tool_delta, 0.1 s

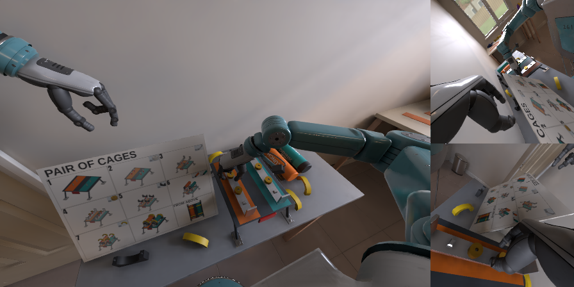R 52 430 283, 0 100 0, -100 0 3, 16, tips 18 25 124, 15 70 125, 7 43 74. L -267 196 276, 0 100 0, -92 0 -38, 19, tips 16 -22 124, 16 -70 125, 7 -43 74. Base. Head -21 43. Camera 1329, 0 69 73, 100 0 0

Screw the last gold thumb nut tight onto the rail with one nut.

R485498500500501480503t498498500i500500500m500500500 L500500500500500500501t500500500i500500500m500500500 B500500500
